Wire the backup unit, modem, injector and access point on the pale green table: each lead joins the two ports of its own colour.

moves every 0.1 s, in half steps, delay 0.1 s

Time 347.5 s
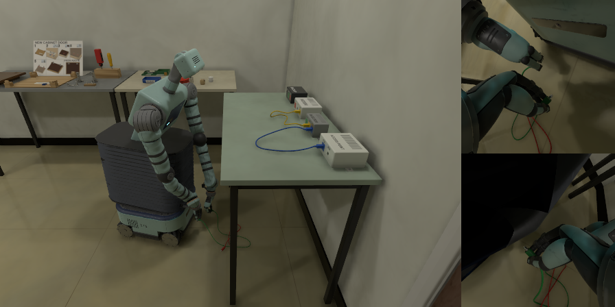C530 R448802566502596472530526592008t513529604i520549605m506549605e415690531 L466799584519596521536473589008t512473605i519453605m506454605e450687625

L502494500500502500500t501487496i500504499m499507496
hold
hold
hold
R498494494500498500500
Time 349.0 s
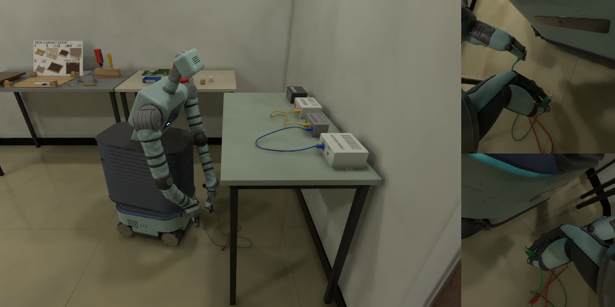C530 R447801549509596474509526596008t513529604i520549605m506549605e416689514 L467799583520596521537473589008t513473605i520453605m506454605e451686623

R500492456500482500500
R500494462500486500500
R498494470500488500500
R499494478500492500500
R499496488500496500500
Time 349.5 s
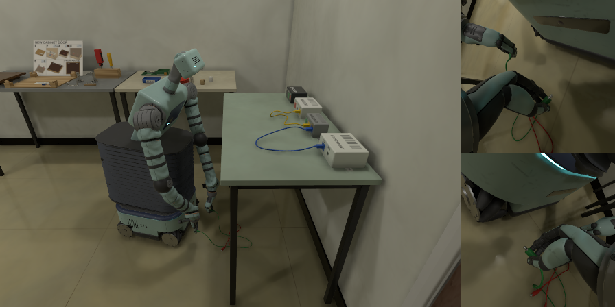C530 R447800538512596475494526596008t513529604i520549605m506549605e417687507 L467799583520596521537473589008t513473605i520453605m506454605e451686623

R501494490496496500500
R505492490494492498500
R509492483492488494500
R511490477488486495500
R513488473486484495500
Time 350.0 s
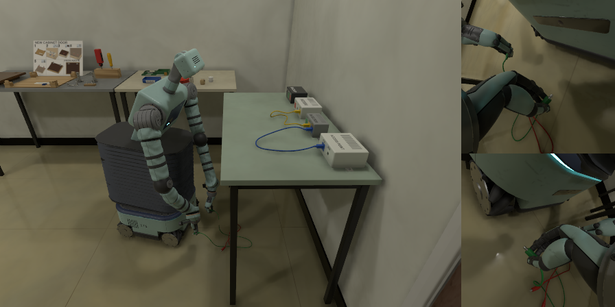C530 R448799534516595473487529595008t513529604i520549605m506549605e418686505 L467799583520596521537473589008t513473605i520453605m506454605e451686623

R514488471486482493500
R512488471487482491500
R512488471487482491500
R512488471487482491500
R514488471485482491500
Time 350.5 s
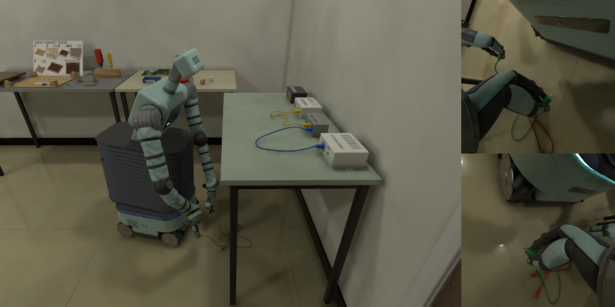C530 R453797526528589465475542587008t513529604i520549605m506549605e419685500 L467799583520596521537473589008t513473605i520453605m506454605e451686623

R512488471487482491500t503512496i499496499
R512488471487482491500
R512490471487482491500
R512490469487482491500
R512488471489482489500
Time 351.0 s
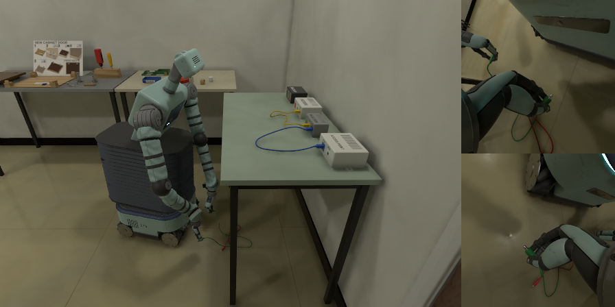C530 R457794517542582460465555576008t514529604i520550606m506549605e418683496 L467799583520596521537473589008t513473605i520453605m506454605e451686623

R512488471489482489500
R512490471489482491500
R511490475489484491500
R507492482494490492500
R503494490496494496500t500512496m499494498
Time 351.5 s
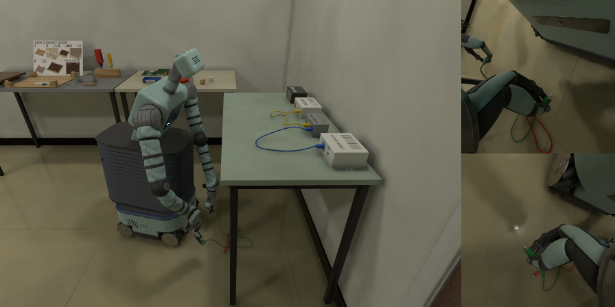C530 R461792509556573461458566563008t514529604i520550606m506549605e417682493 L467799583520596521537473589008t513473605i520453605m506454605e451686623

R502494496498496498500
hold
hold
hold
hold
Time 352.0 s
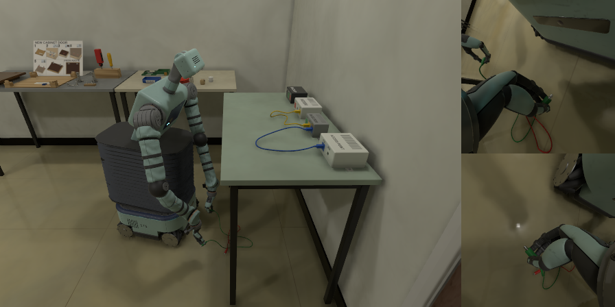C530 R462792508558571462458567561008t513529604i520550606m505549606e417681492 L467799583520596521537473589008t513473605i520453605m506454605e451686623

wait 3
L500494502
R498496502 L500494504 B500499501
R498496504 L498494506 B501498502
R496498506500502500500 L496494506 B501496502
R494498506 L498496506 B501495503
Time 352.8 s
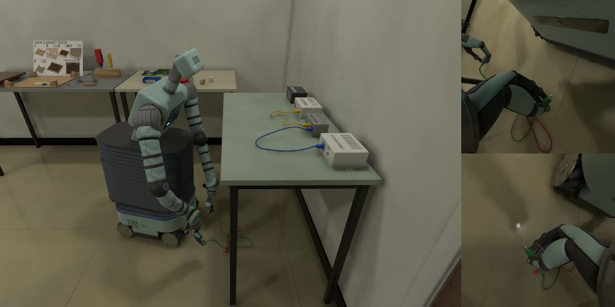C530 R462792508559571462457567561008t513529604i520550606m505549606e417682492 L467799584519596521537473589008t513473605i520453605m506454605e450687624

R492496508 L498496508500502500500 B502494504
R493496510500502500500 L497494510 B503493504
R491496511 L497494510500502500500 B503492505
R491496511500502500500 L499494512500504498500 B502491506
R491496513500504498500 L497494514 B503489507
